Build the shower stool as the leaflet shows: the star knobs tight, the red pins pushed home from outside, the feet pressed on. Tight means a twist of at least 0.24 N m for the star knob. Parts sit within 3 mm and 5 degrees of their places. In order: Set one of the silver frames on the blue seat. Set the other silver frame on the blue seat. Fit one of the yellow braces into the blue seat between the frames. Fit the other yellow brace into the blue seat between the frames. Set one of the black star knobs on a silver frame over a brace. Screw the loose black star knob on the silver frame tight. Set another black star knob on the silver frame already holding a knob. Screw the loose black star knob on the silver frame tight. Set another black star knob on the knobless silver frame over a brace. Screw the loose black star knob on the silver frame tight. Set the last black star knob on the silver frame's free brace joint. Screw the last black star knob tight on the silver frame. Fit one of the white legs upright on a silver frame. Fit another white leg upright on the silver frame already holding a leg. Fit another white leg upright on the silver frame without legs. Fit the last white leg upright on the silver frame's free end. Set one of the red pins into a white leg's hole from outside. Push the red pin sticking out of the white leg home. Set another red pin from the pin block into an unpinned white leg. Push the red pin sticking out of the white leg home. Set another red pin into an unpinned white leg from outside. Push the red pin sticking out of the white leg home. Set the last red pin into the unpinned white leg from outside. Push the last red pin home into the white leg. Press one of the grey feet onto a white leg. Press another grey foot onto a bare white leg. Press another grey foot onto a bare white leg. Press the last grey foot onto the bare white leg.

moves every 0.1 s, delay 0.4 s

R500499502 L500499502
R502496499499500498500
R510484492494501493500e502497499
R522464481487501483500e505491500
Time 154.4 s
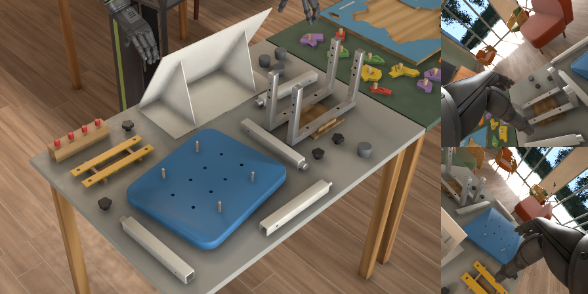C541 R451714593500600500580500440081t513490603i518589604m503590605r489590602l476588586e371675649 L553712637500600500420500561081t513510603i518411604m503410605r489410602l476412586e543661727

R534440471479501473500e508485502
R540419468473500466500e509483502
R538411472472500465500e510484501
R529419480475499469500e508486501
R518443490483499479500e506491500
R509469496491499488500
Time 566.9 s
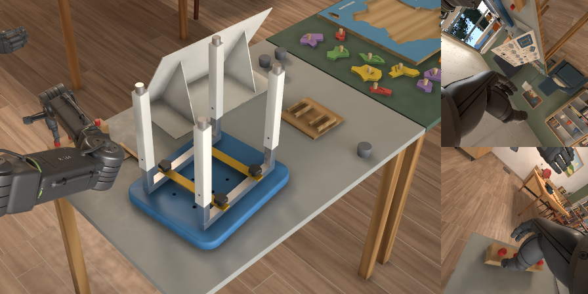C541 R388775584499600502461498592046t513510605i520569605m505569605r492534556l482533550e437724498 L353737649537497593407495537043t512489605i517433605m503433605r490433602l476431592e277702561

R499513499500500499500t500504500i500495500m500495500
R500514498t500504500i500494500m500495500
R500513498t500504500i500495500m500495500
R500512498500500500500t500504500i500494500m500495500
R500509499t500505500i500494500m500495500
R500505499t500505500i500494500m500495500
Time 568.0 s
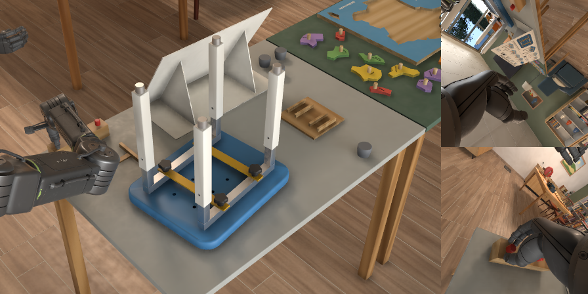C541 R388783584500600501461499592020t513522605i520553606m505555605r492534556l482533550e434727497 L353737649537497593407495537043t512489605i517433605m503433605r490433602l476431592e277702561

Rt500507498i499497498m500497498r500500499l500500499
Rt501513496i498495497m499494497r500500497l500500498
Ri498497497l501500498
Ri499496498l501500498
Rr500500498l501501498
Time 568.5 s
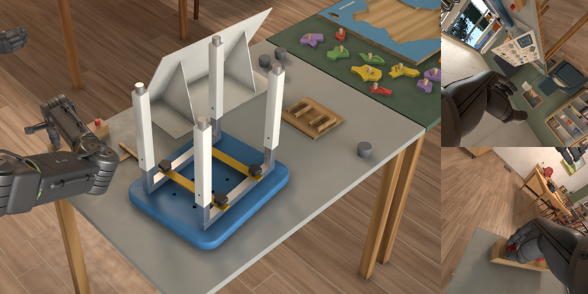C541 R388783584500600501461499592010t513526605i521546607m505550606r492534556l482533550e434727497 L353737649537497593407495537043t512489605i517433605m503433605r490433602l476431592e277702561

Rr500500498
Rt500510497r500500498l500500498 Li501499500
Lt500505500i501493501m500496500r500505499l501501500
Rr500500498l500500498 Lt500513501i502486501m501489501r500519490l503515498
Lt500518499i502482499m502482500r501530474l505532486
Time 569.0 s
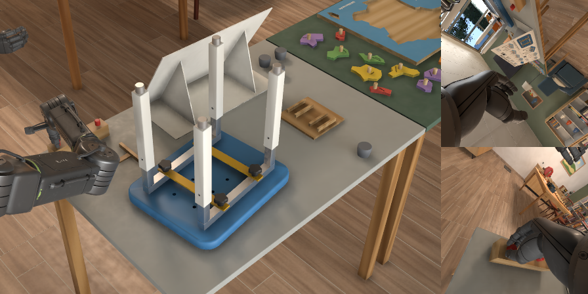C541 R388783584500600501461499592008t513528605i520546605m505550606r492534553l482533548e434728497 L353737649537497593407495537043t512489605i517433605m503433605r490433602l476431592e277702561

Lt500516498i502485498m502482500r502527462l505534467
Rm500494497r500501498l500501498 Lm501488499r502513465l503520465
Lr501503480l501505474
hold
Lr500500498
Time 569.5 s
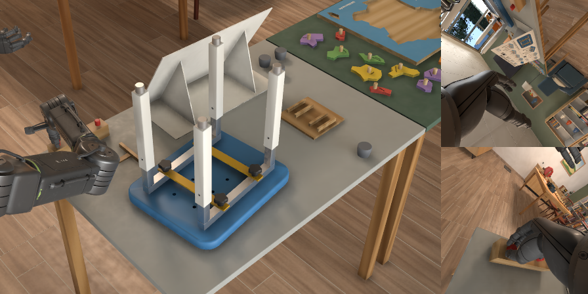C541 R388783584500600501461499592008t513528605i520546605m504550606r492534550l482534545e434727497 L353737649537497593407495537073t512503605i519416606m505419606r490459584l480456584e277702561

R500493498r499501499 L505501495498499500500t500491501i500506501m500505500r500500499l500500498
R500483498 L513504490495498499500t500489501i500511501m500511500
R501470498 L524509481491495498500t500488501i500510500m500512500
R502461497500500501500 L536515473487493498500t500489500i500506499m500512500
R504462492500501503500e517486498 L540516470485492498500t500491500i500507499m500511500
